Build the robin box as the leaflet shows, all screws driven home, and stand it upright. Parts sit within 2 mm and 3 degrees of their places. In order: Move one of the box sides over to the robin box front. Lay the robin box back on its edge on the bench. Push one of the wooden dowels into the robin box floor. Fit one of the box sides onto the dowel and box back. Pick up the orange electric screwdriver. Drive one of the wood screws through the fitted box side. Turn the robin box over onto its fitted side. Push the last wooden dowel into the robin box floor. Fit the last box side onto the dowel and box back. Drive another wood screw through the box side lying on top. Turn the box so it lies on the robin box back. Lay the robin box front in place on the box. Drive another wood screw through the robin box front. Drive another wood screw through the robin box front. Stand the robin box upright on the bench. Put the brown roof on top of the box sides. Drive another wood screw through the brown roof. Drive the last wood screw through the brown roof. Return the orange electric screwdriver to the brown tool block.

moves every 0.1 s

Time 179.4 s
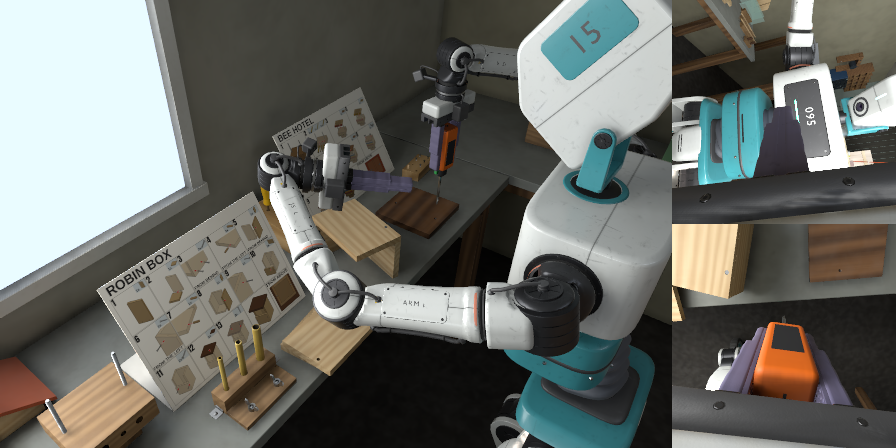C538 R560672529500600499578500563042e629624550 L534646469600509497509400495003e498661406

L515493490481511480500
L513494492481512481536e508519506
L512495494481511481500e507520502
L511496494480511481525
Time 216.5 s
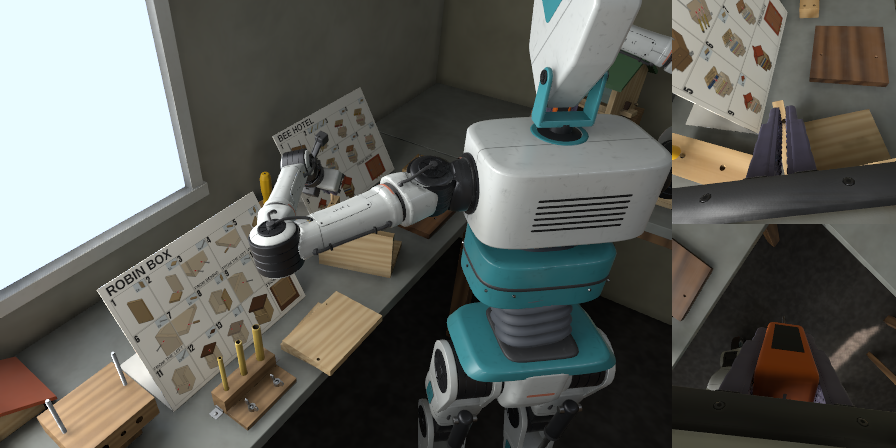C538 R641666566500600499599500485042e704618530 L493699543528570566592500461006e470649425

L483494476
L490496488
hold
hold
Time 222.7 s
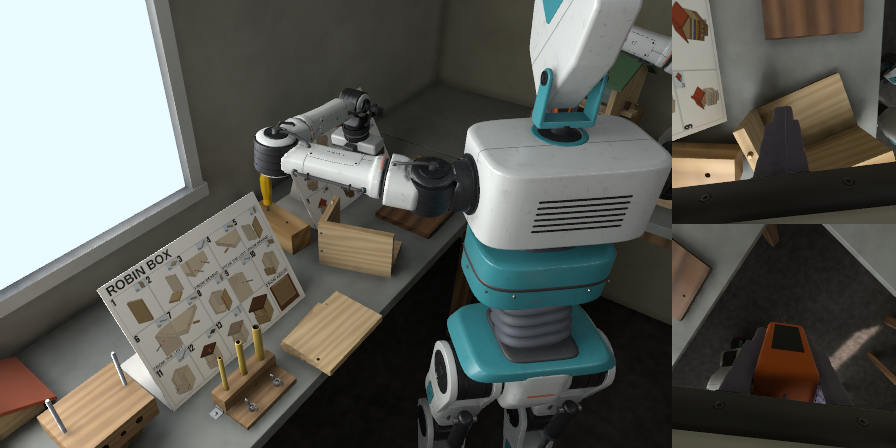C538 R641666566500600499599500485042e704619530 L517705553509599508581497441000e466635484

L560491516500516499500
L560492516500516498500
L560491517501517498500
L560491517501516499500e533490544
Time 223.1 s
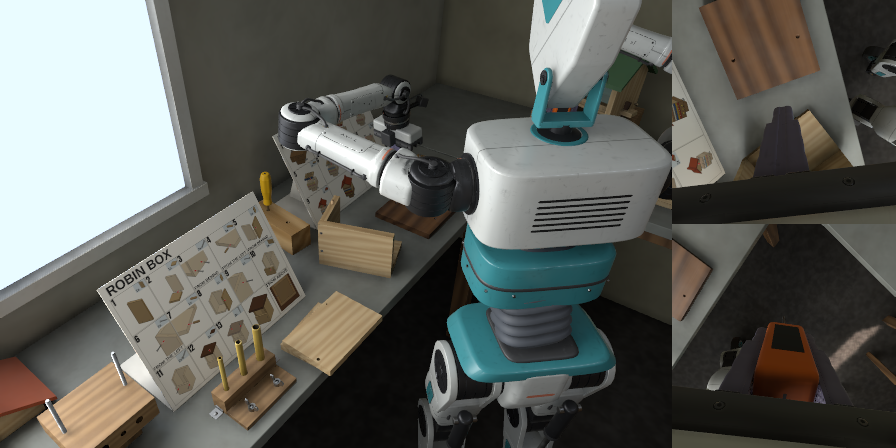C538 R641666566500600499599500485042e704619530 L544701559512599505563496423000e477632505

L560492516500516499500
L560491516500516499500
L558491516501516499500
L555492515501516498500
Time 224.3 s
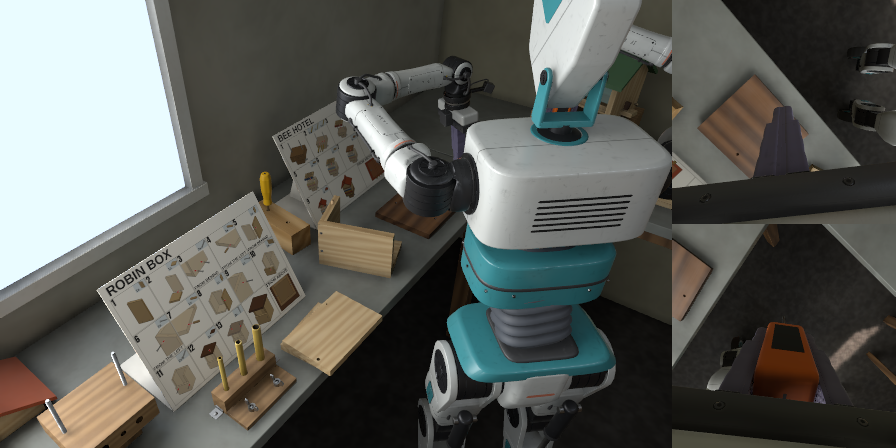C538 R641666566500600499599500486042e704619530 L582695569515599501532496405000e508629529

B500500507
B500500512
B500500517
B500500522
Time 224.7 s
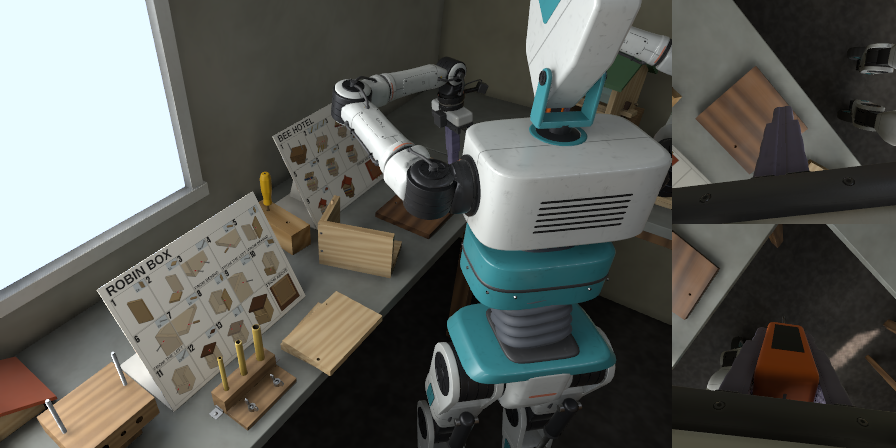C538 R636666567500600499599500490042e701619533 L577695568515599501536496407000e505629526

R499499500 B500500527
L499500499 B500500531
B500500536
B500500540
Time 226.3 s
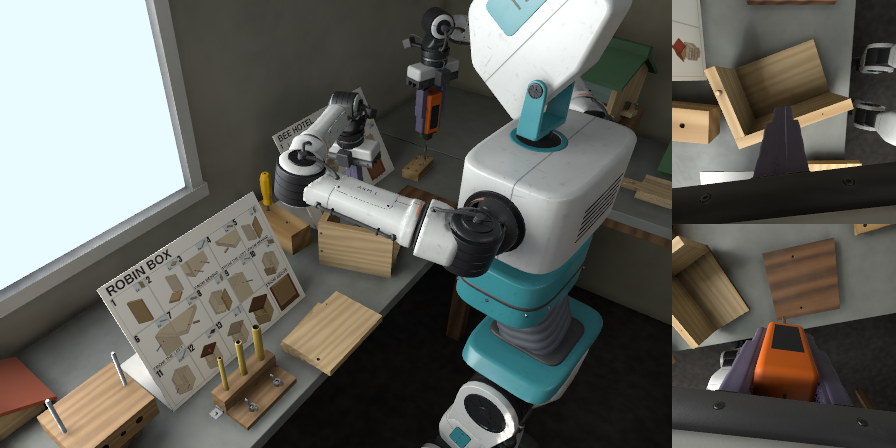C538 R553666563500600499583500556042e628619578 L507695525511599511588496452000e480629449

R500499499 B500500580
B500500581
B500500582
B500500583
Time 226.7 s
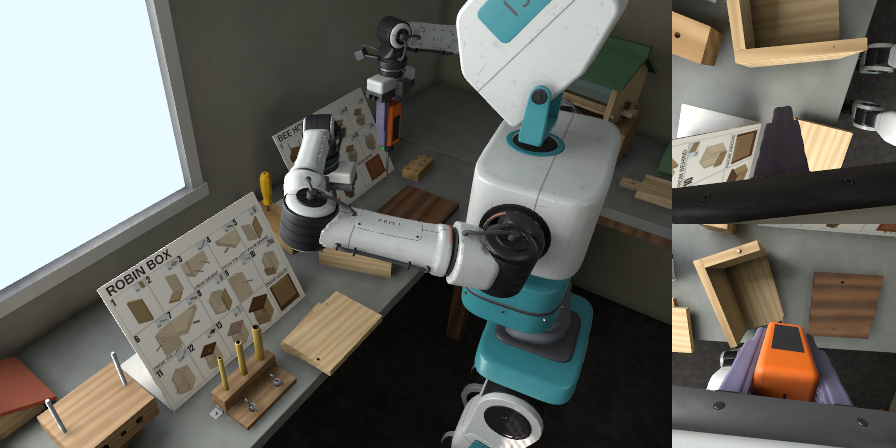C538 R527666548501600499566500575042e595619581 L492695499508599513597496476000e484629419

B500500584
B500500584
B500500584
B500500584
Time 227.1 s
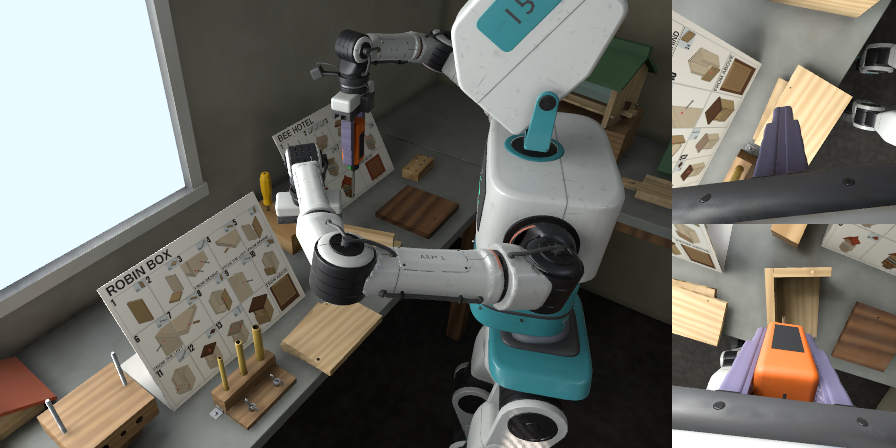C538 R504666525501600500544500590042e562619575 L483695469504599515600496502000e497629390

B500500583
B500500581
B500500580
B500500579
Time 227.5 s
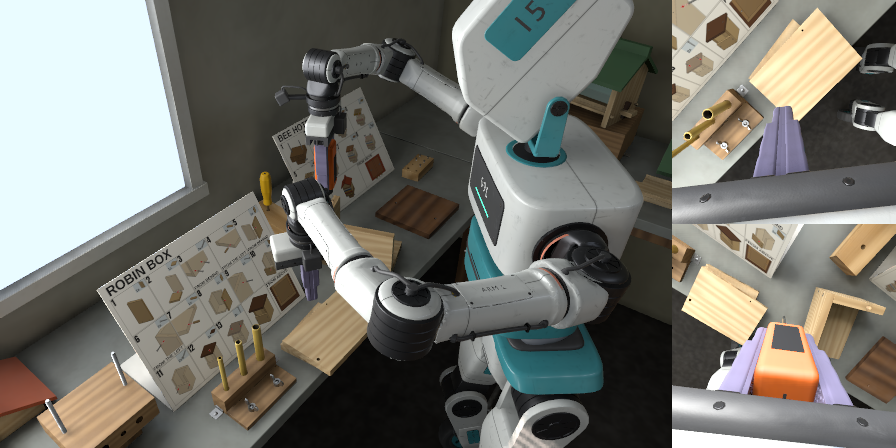C538 R489666498501600500520500598042e532619561 L483695439500599515596496527000e516629366

B500500577
B500500575
B500500573
B500500570
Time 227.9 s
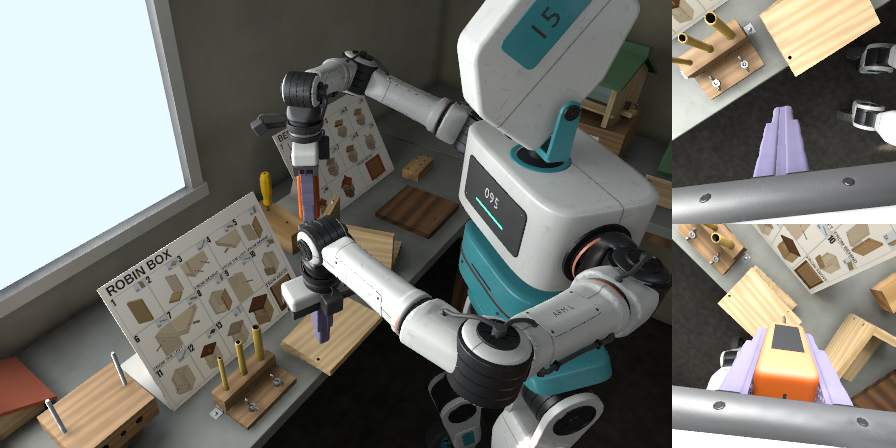C538 R481666471501600500497500600042e508619542 L489695412496599515587496549000e539629348

B500500567
L500500501 B500500564
B500500561
B500500557
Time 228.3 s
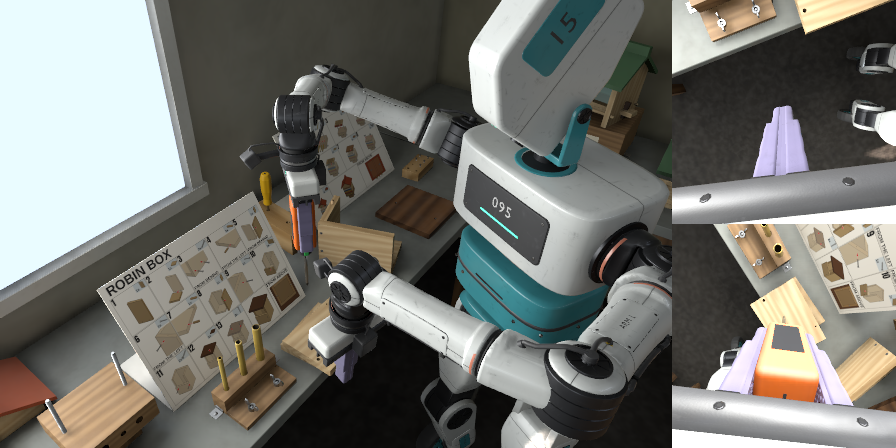C538 R480666447501600500477500597042e492619522 L499695391494599514576496565000e561629338

B500500553
R500498501 B500500549
B500500546
B500500542
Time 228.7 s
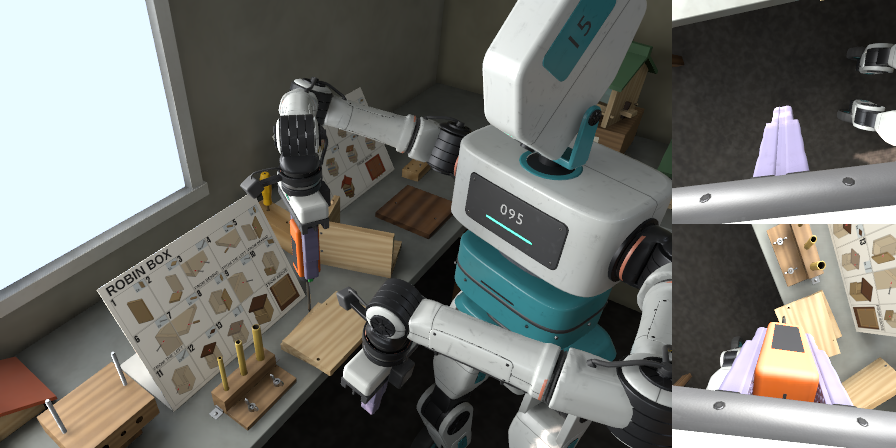C538 R482666430501600500463500593042e482618504 L509695377492599513565496576000e579629333

B500500537
B500500532
B500500527
R500499501 B500500523
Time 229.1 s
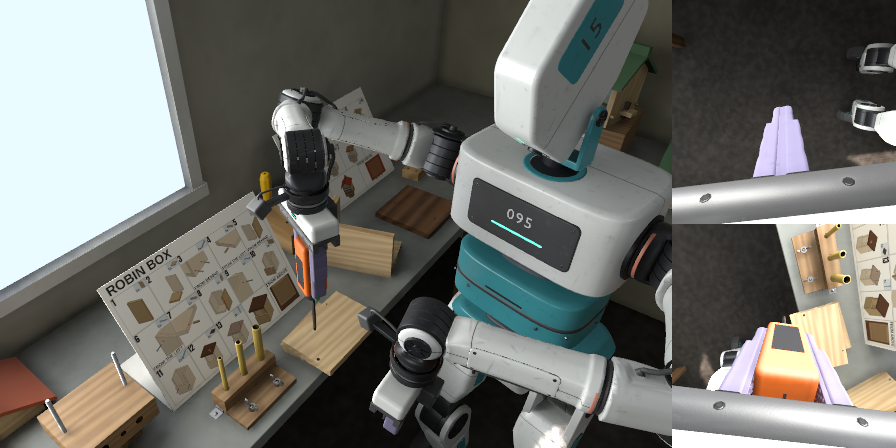C538 R485666418501600500454500589042e478618491 L517695368490599512558496582000e592629332

B500500518
R500499501 L499500501 B500500513
B500500508
hold
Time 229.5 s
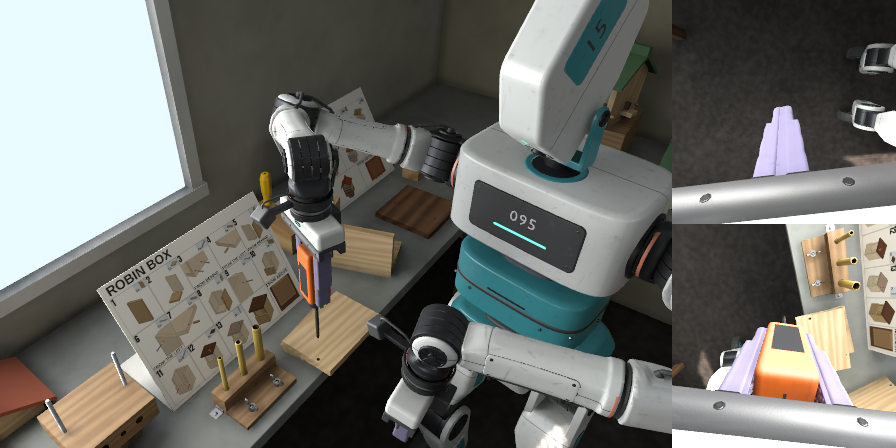C538 R486666414501600500451500587042e476619486 L520695366490599512555496584000e597629332

B495500501
B487500500
B476500500
B466500501
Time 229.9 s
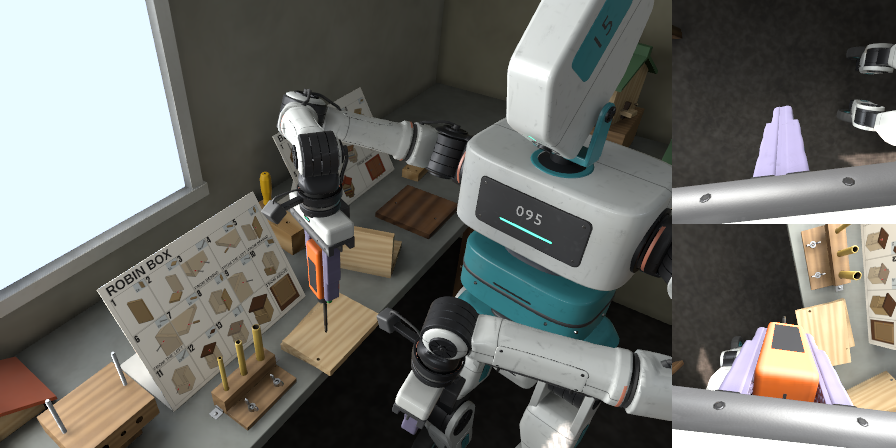C538 R491666419501600500451500587042e480619490 L525696371490599512555495584000e601629336

B457500501
B450500501
B444500501
B440500501
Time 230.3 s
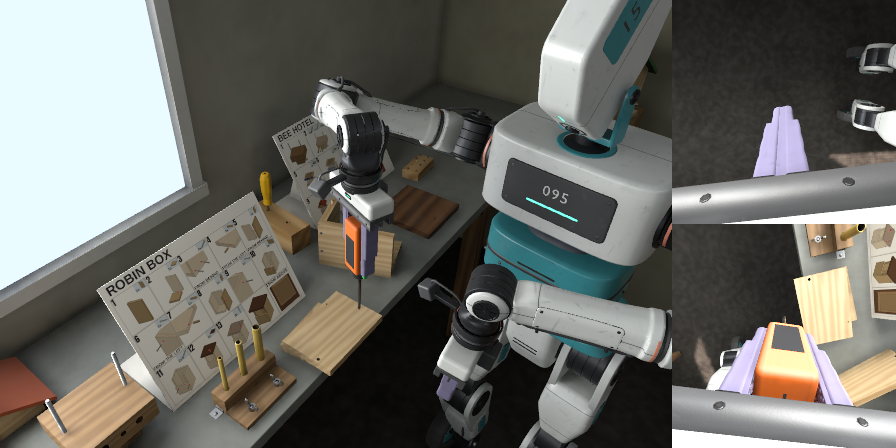C538 R508666435501600500450500587042e496619504 L542696386490599512554496584000e617629350

B437500501
B435500501
B434500501
B436500501
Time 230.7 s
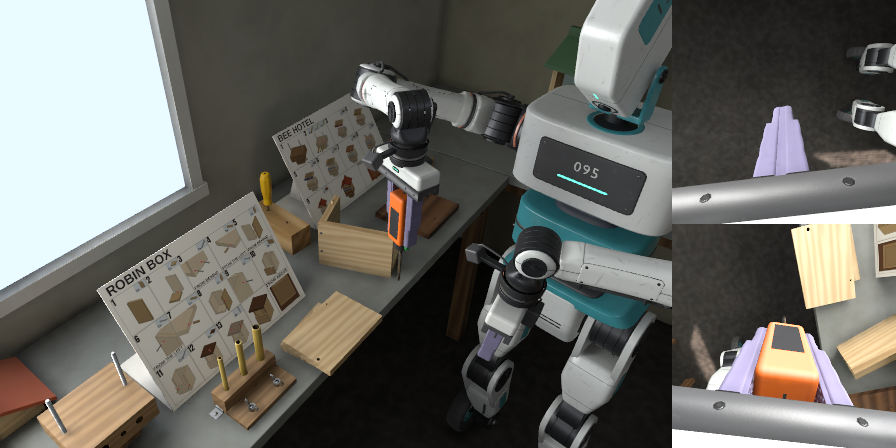C538 R530666455501600500450500587042e517619524 L564695406490599511554496584000e639629370

B440500501
B445500501
B451500501
B458500501
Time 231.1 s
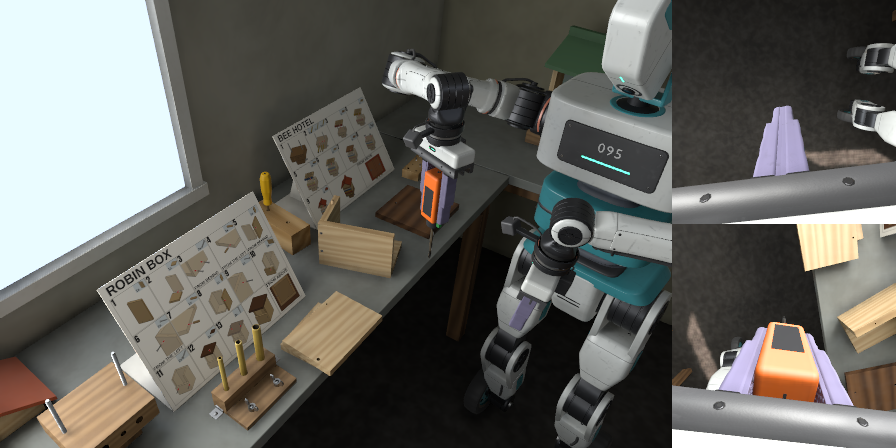C538 R548666471500600500450500587042e535619541 L582695423490599511554496584000e657629388

B467500500
B476500500
B486500500
R499500499 B496500499
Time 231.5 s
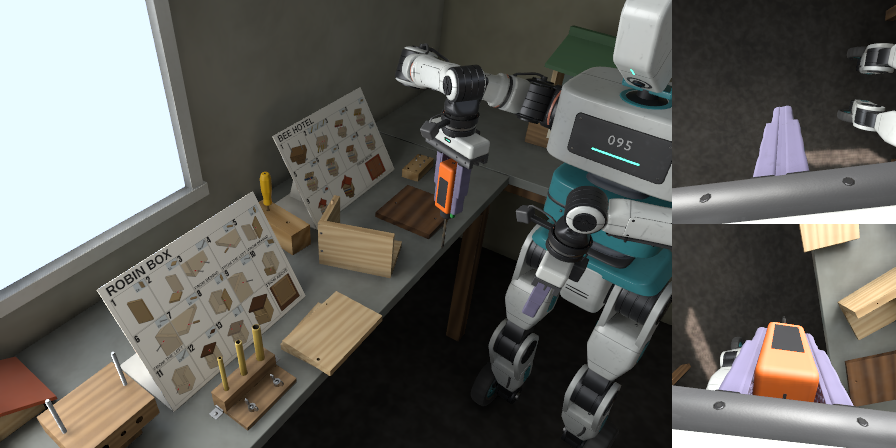C538 R554666478500600500450500587042e543619549 L589695429490599511554496584000e666629395

B501500494
B501500484
B500500474
L500499502 B499500464
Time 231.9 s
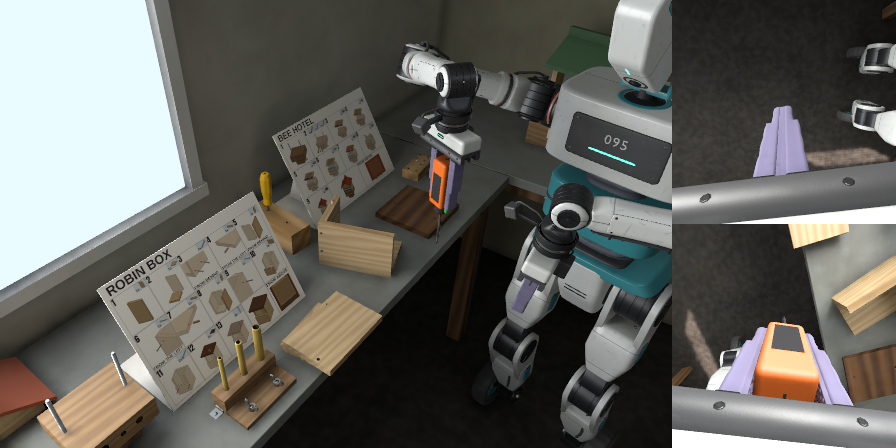C538 R552666484501600500455500589042e545619554 L583695433491599512559496581000e660629395

R500499501 L500500501500501500500 B499500455
L500500501 B500500448
R500499501 B500500441
L499500501 B500500434
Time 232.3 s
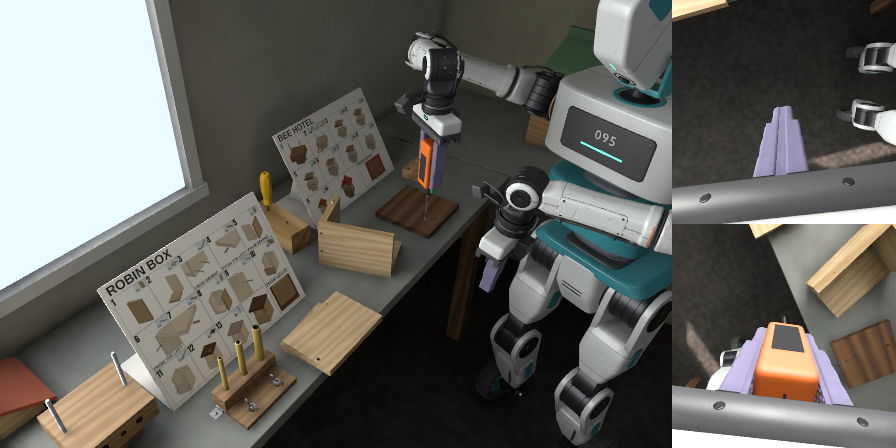C538 R548666504501600500471500596042e552619574 L570695449493599514572495569000e641629398

B500500429
R500499501 B500500426
B500500424
B500500422
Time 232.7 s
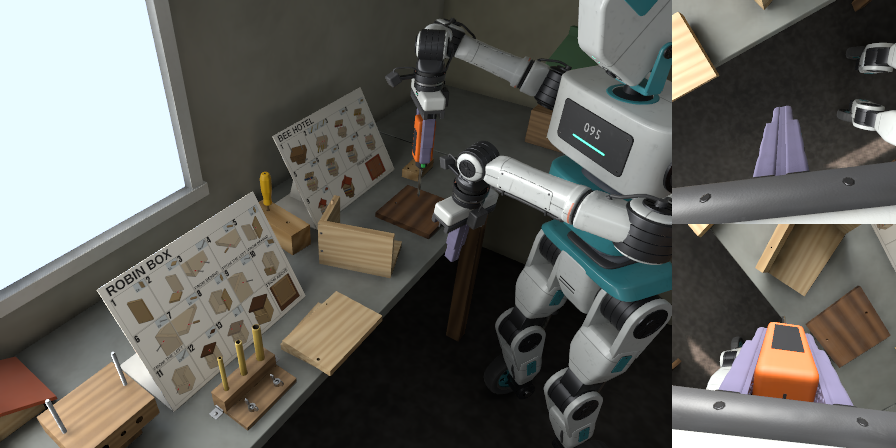C538 R548666533501600500494500600042e569619599 L557696474497599515586496550000e615629408

B500500422
B500500424
B500500427
B500500431
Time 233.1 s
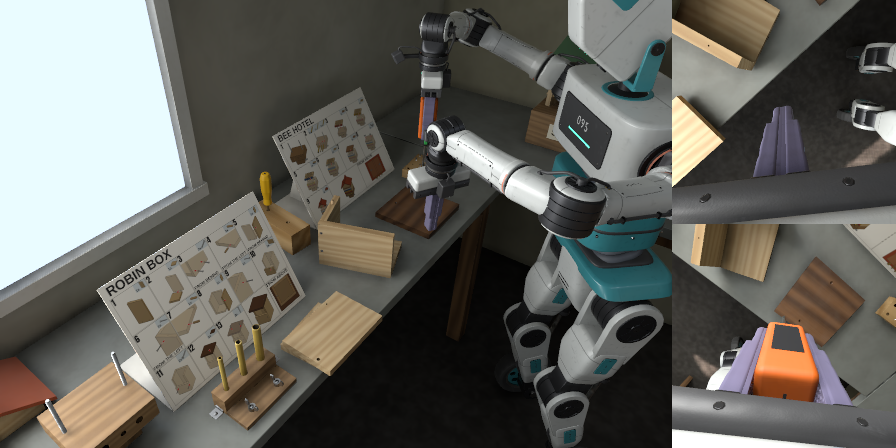C538 R556666560500600499517500598042e591619620 L551696501500599515596495529000e591629424

B500500436
B500500442
B500500449
B500500457
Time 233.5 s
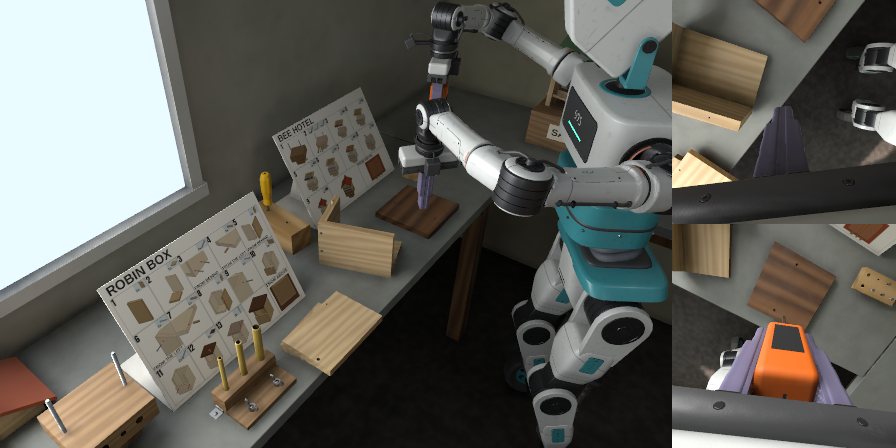C538 R565666579500600499534500594042e612619632 L550695522503599515599496512000e575629440

R500498499 L500500499 B500500466
B500500475
L500500498 B500500485
R499499498
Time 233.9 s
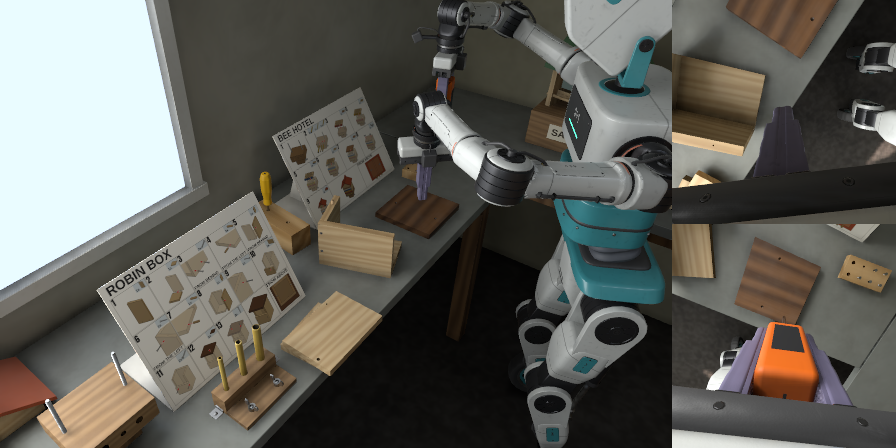C538 R570666586500600499541500591042e621619636 L550696529504599515600496505000e569629447

hold
hold
hold
R501499501
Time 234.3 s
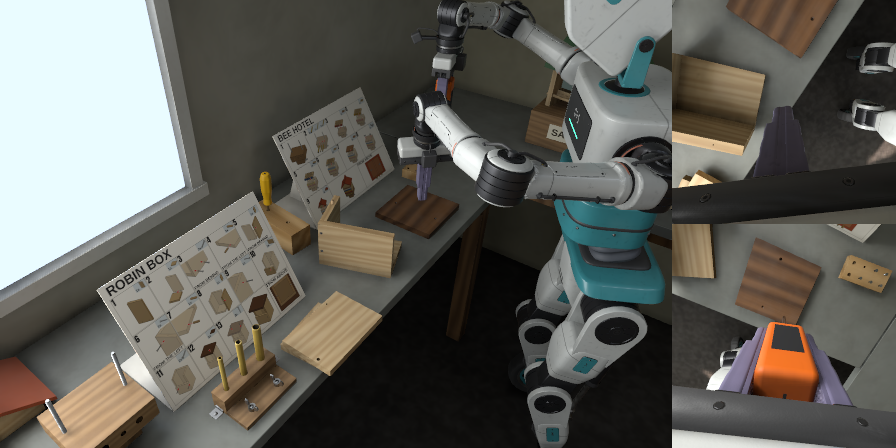C538 R569666585500600500540500592042e621619636 L550695529503599515600496505000e569629447

hold
hold
L501500499500500499500
L504500495499499495500
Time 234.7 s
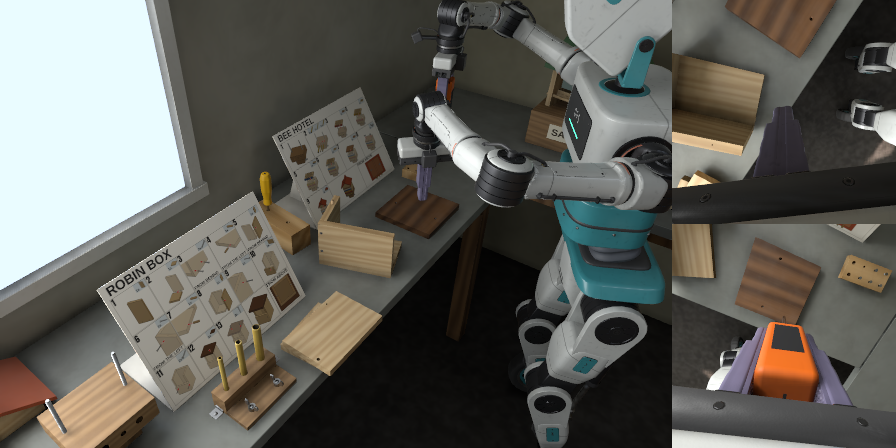C538 R569666585500600500540500592042e621619636 L551696529505599515600494505000e569629447

L508500489498498490500
L514501482498498484500
L519500477498497478500
L522499474500495474500
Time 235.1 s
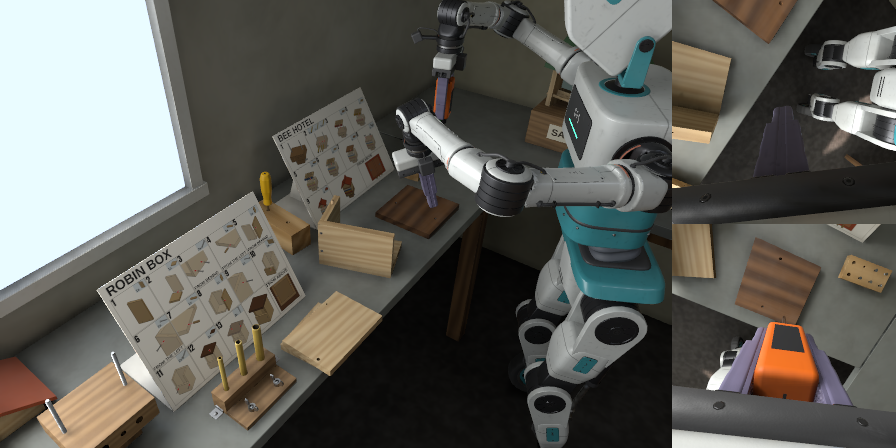C538 R569666585500600500540500592042e621619636 L558695520532594512594467510000e569633445

L523498474503493473500
L523497474507492473500
L522497476511491474500
L520496478514489477500
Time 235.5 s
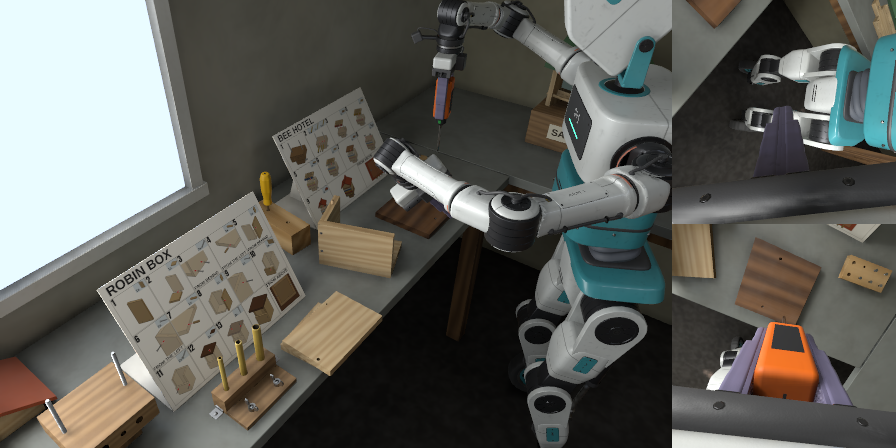C538 R569666585500600499540500592042e621619636 L567694509563572530571431515000e572643433

L518496480516487480500
L516496481518486483500
L514495482520485485500
L512495484521484488500
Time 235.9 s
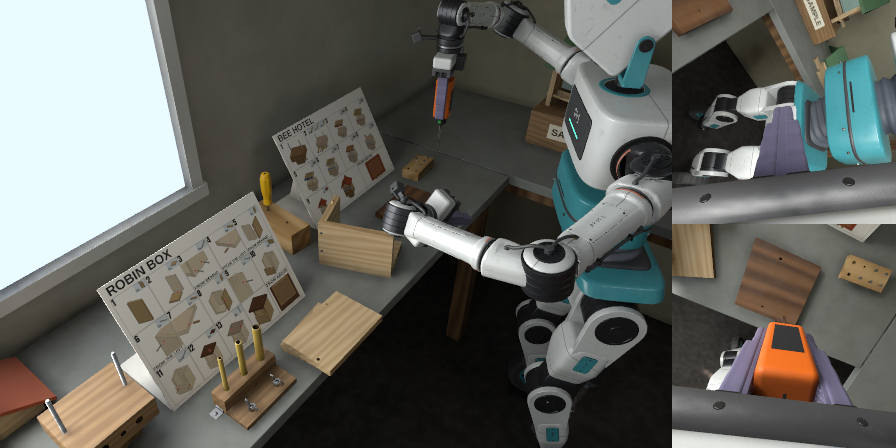C538 R569666585500600499540500592042e621619636 L574692500568541561548413505000e583654413

L510496485521483491500
L508497485522482494500e541507464
L506497485522481497500
L505497486521480499500
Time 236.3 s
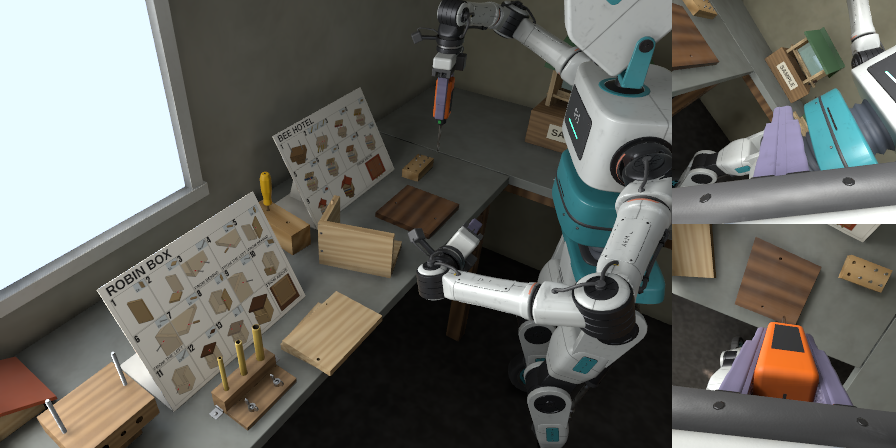C538 R569666585501600499540500592042e621619636 L577691494548511587542410488000e601658397

L503497487521480500500
L502498487521480502500
L500499487520479504510
L499500487519478505500
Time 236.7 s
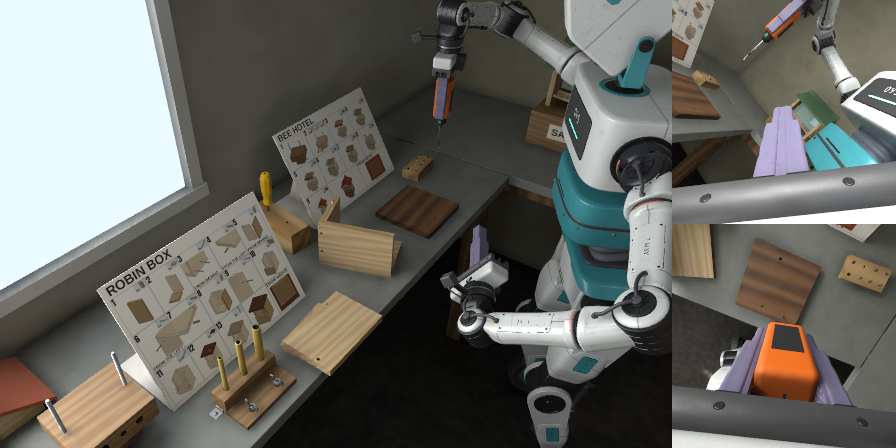C538 R569666585500600499540500592042e621619636 L577690488518483597551417476000e615658389

L498500487519478506529
L497500487518478507500
L496501487517477507537
L496502487517477506500
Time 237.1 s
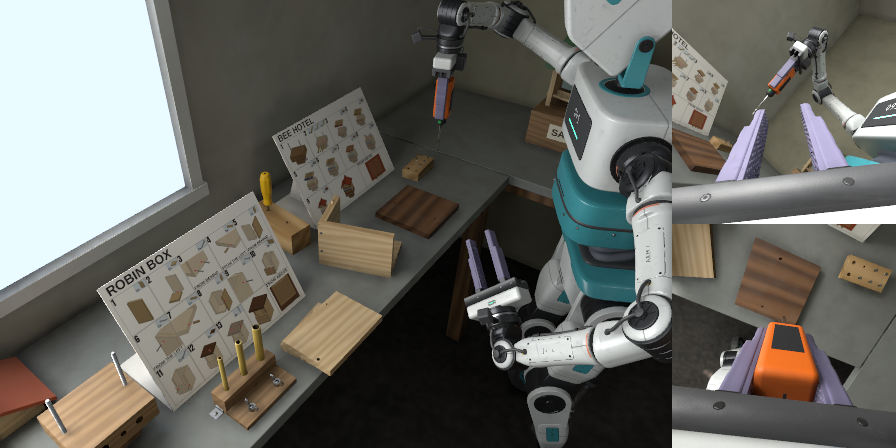C538 R569666585500600499540500592042e621619636 L576691482487457589567430476041e620662388

L495503487517477506500
L493504488516476506500
L492505488515475506500e501532514
L491506488515475505500
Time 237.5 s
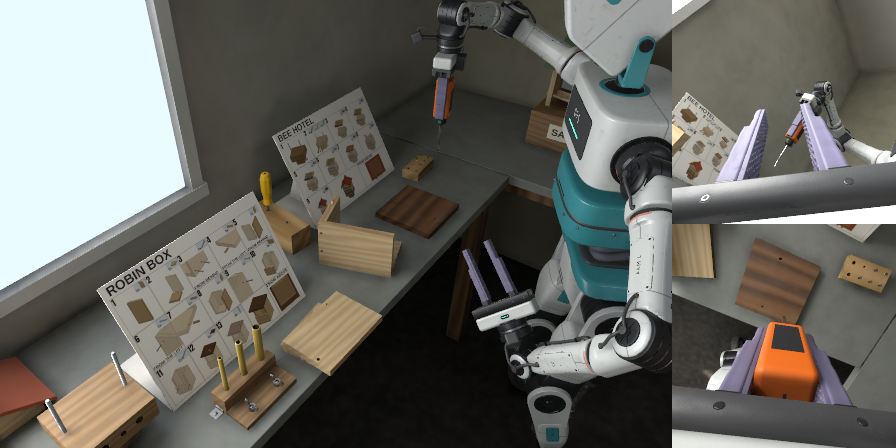C538 R569666585500600500540500592042e621619636 L572693476462435566579441488041e622674392

L490508488515475503500
L488510488515475501500
L487511488515475500500
L486513489515475499500e515540531
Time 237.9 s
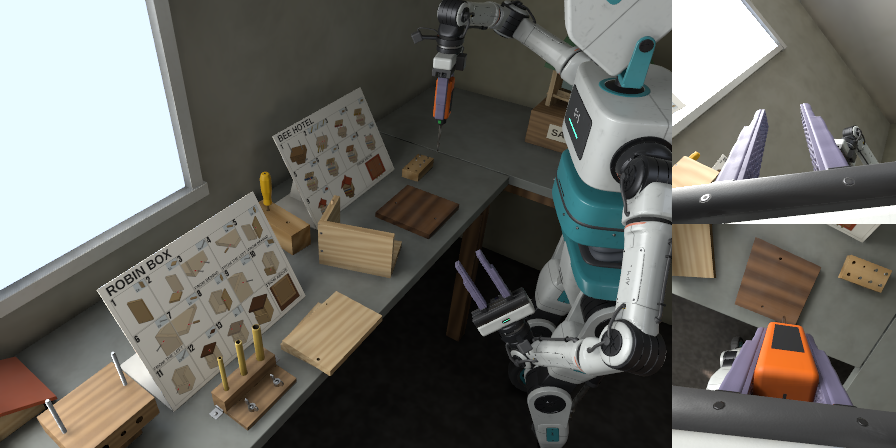C538 R569666585500600500540500592042e621619636 L567697471444423531582442506041e625691403

L484516489515476497500e524541536
L482519489516476493500e529539541
L480521490516477490500e528534546
L477525491515478488500e518527545
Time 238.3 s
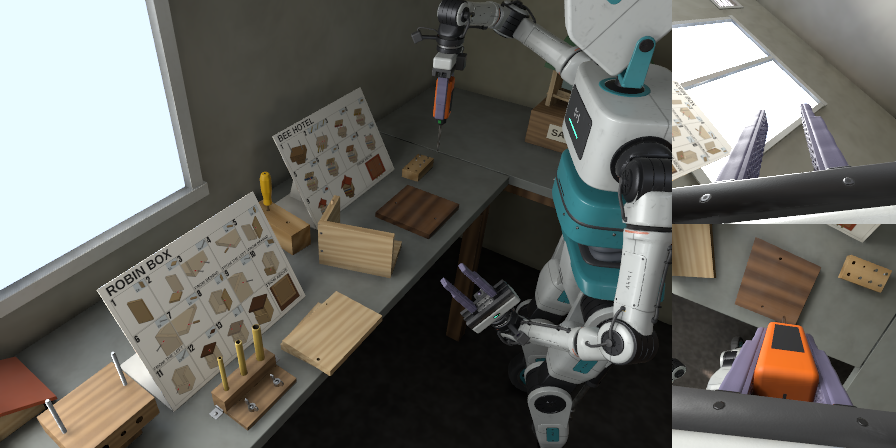C538 R569666585500600500540500592042e621618636 L558706466431428490570431519041e637708421

L474528493515480485500
L470531495515483482500
L468534496515486479500
L466536499514489477500
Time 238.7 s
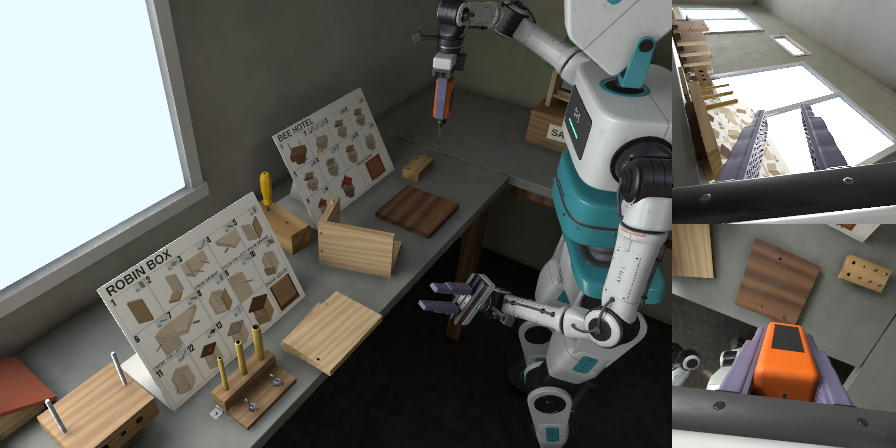C538 R569666585500600500540500592042e621619636 L545721464421456457541410516041e639716438

L464538501513492475500e494505523
L465537503512497476500
L468534504510500478500
L475526503507502483500e490499502
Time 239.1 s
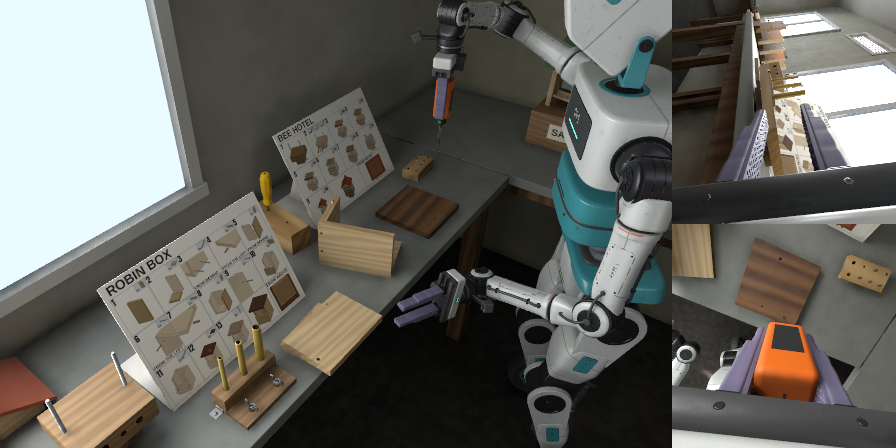C538 R569666585500600500540500592042e621619636 L530737466414492449508400502041e636717447

L484517503504502489500e490498497
L492508501502501494500
L498502501
hold
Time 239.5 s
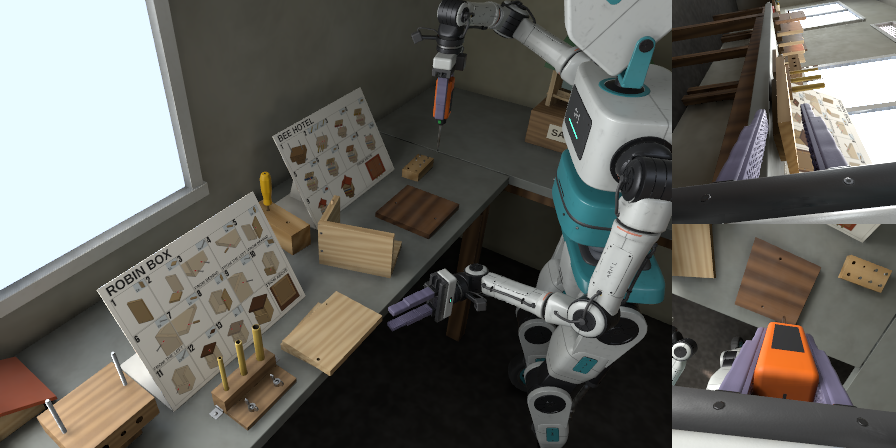C538 R569666585500600500540500592042e621619636 L527740467413500450500400500041e633717447

L501500500
L499500499500500500494
L491500495
L483501490499500501500
L479501488
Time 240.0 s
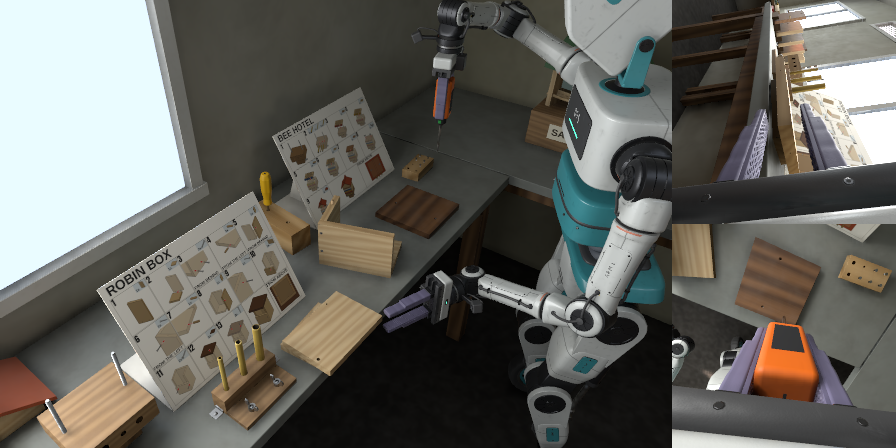C538 R569666585500600500540500592042e621619636 L523740465413499450501400500034e631717447

L478500487
L477499486
L478500486
L480500488
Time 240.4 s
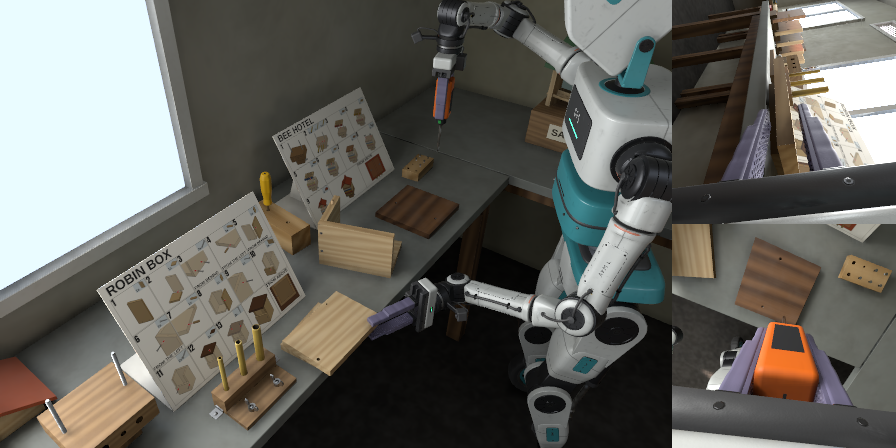C538 R569666585500600500540500592042e621619636 L513740459413499450501400501035e625715446

L483500490
L490500494
hold
hold
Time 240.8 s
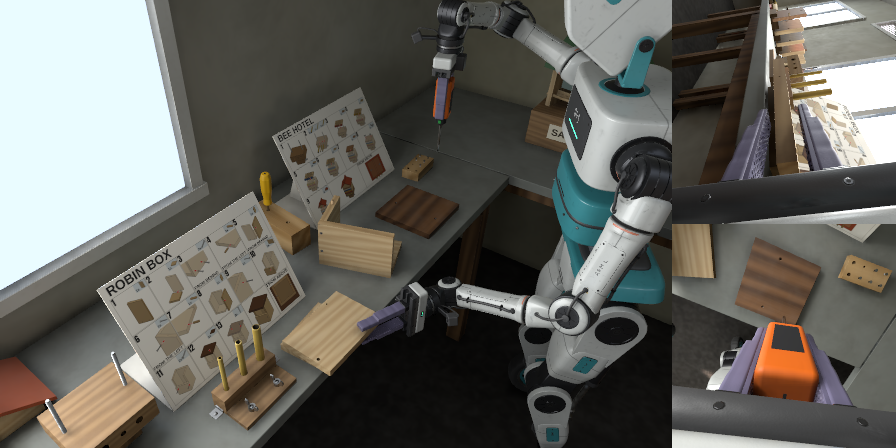C538 R569666585500600500540500592042e621619636 L508740456413499450501400500035e622714446

L501500500500500500465
hold
hold
hold
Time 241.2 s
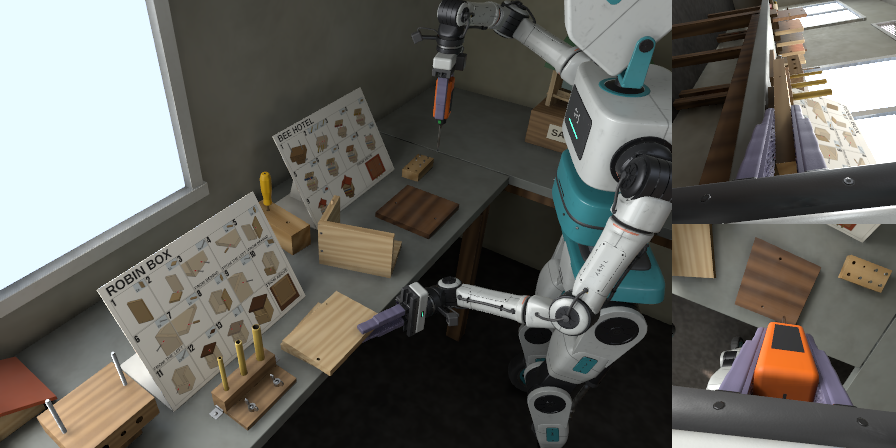C538 R569666585500600500540500592042e621619636 L508740456413499450501400500018e622714446

hold
hold
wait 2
Le495497494
Le488494488
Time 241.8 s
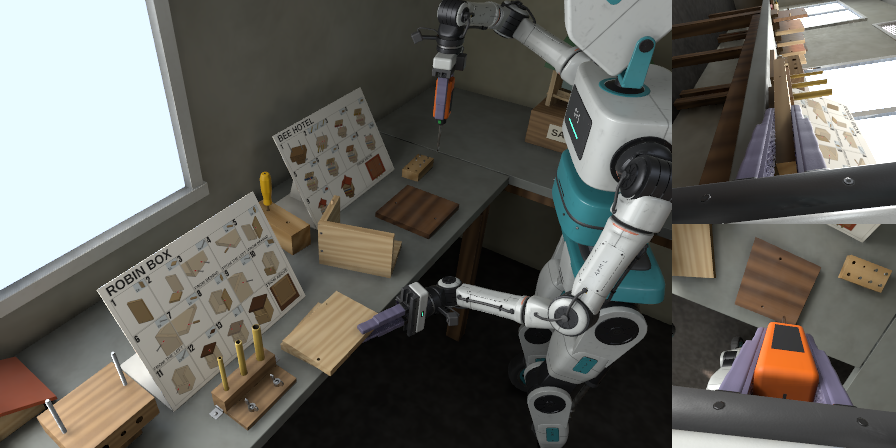C538 R569666585500600500540500592042e621619636 L508740456413500450500400500017e621714445

L499500500500501500500e484491486
Le483490487
Le482489489
Le482489490
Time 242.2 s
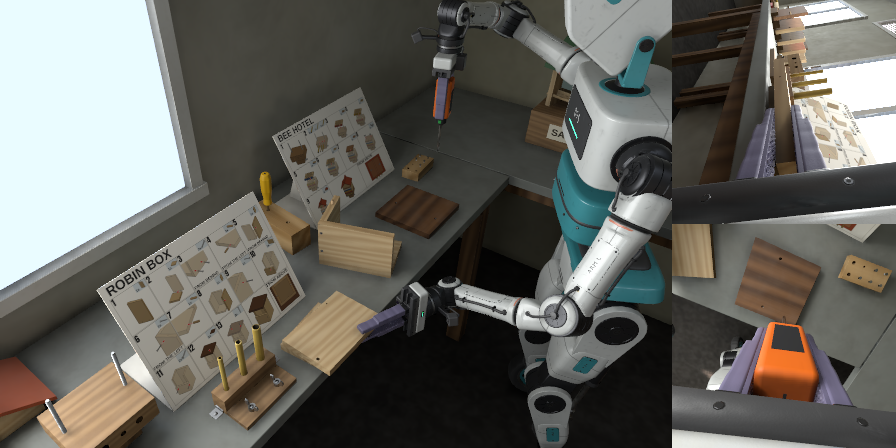C538 R569666585500600500540500592042e621619636 L508740456413500451500400500017e614709439

L500500500e482489492
R500500502 L501498500e484489493
R500506510500502500500 L503489501501499500500e491492492
R501514520500503500500 L506477501503498501500e498495490
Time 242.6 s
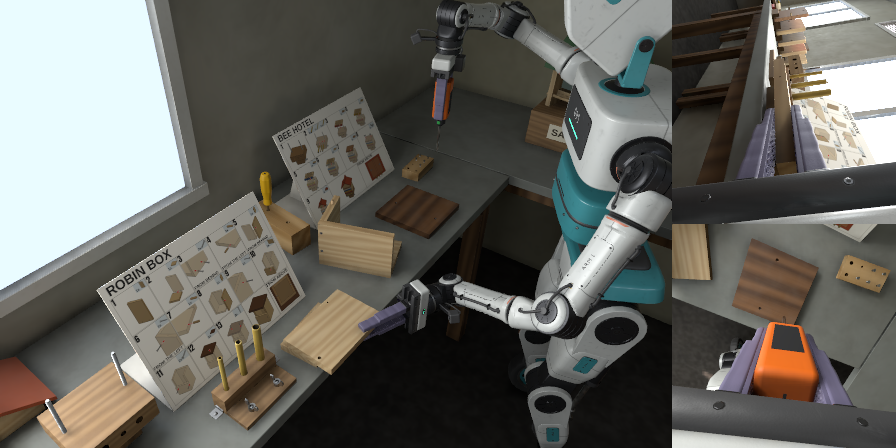C538 R569668588501600500542500591042e622619637 L509737456413501450499400499017e608705436

R501521533500505500500 L509466502509495503500e501497491
R501526542500506500500 L513459502515492505500e501499494
R501530545500506500500 L515452505519490507500e499500501
R501531546500507500500 L516448508522489510500e496501510
